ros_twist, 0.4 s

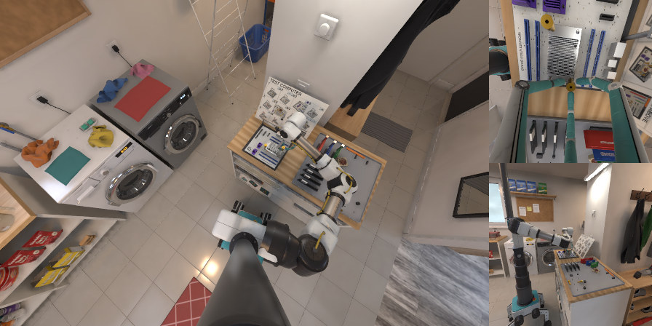R 587 -46 80, 0 0 -100, 81 -59 0, 27, tips 0 -20 199, 17 10 200, -16 10 199. Base. Camera 38 15 1061, 33 14 -93, 37 -93 0

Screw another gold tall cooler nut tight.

twist: {linear: {x: 0.000, y: 0.002, z: -0.001}, angular: {x: 0.00, y: 0.00, z: 2.09}}
gripper: {position: 0.029}
thumb: {thumb_x: 0.000, thumb_y: -0.001, thumb_z: 0.003}
index: {index_x: 0.000, index_y: 0.000, index_z: 0.000}
middle: {middle_x: -0.004, middle_y: 0.000, middle_z: 0.003}
cmd_vel: {linear: {x: 0.000, y: 0.000}, angular: {z: 0.000}}
